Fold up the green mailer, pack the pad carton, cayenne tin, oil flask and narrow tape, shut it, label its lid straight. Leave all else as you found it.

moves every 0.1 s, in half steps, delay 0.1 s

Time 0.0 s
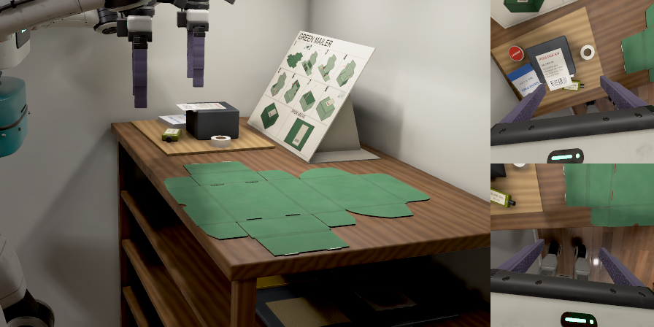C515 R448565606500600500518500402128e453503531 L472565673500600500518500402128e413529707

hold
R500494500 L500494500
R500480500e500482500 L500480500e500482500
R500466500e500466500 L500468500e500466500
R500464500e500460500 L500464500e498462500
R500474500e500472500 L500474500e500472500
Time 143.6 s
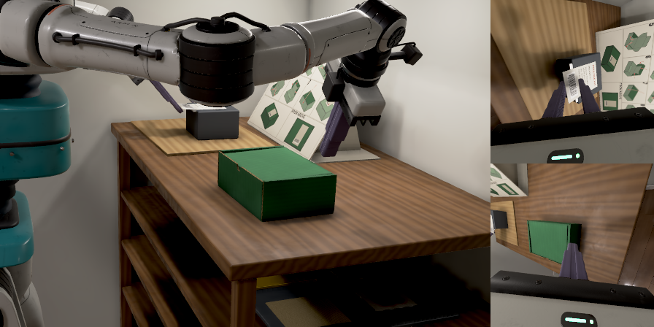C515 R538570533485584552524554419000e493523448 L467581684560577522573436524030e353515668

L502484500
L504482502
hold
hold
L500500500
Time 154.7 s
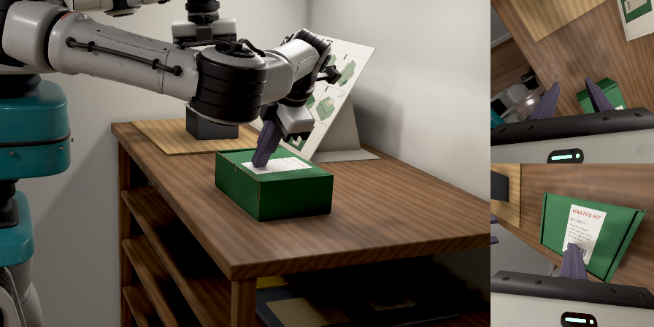C515 R509584561475584548540554426000e496530459 L484567608509599505599491505060e429515659

R512446479489500495500
R522454454483504492523 L500498500
R531470429477506488500e498456482
R537480412471506487515e496456480
R541480404466506485500e494458479
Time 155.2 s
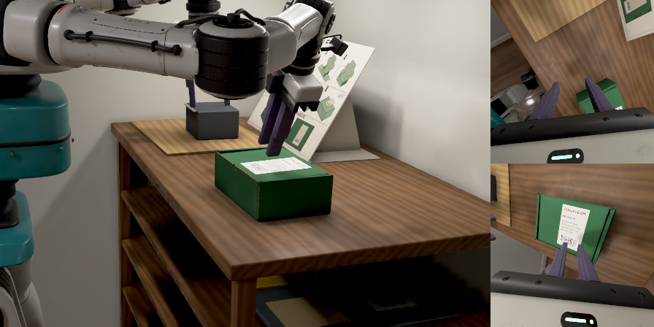C515 R516573546483593533541537417038e496520456 L485566608509599505599491505060e429514659

R540480402464506483514
R540480402466506485500
R539482406468506485508
R534484422473504487500
R525488443479504490500
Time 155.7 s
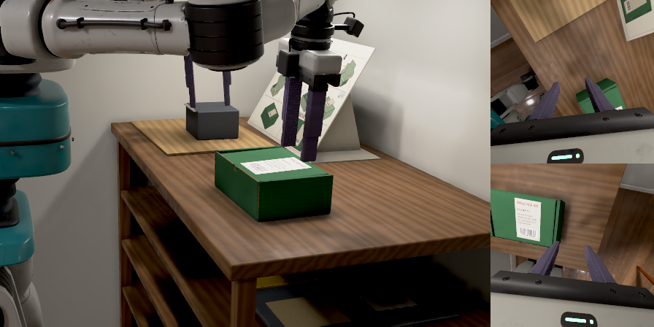C515 R526568521498600505539505408060e494512451 L485567608509599505599491505060e429514659

R513494471487502495500
R503498490
hold
hold
hold
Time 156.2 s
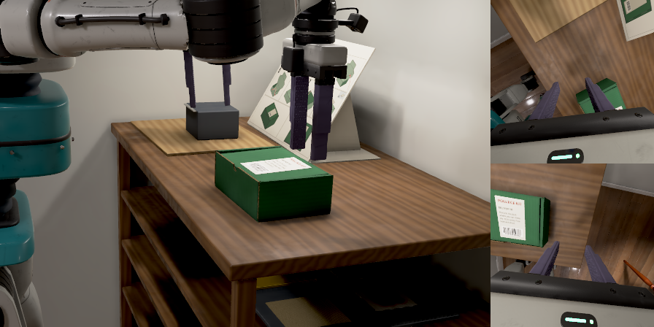C515 R528567517500600500538500408060e494511451 L485567608509599505599491505060e429514659

hold
hold
hold
hold
hold
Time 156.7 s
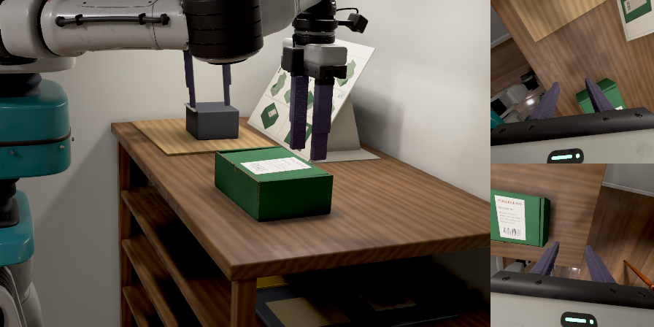C515 R528567517500600500538500408060e494511451 L485567608509599505599491505060e429514659

done
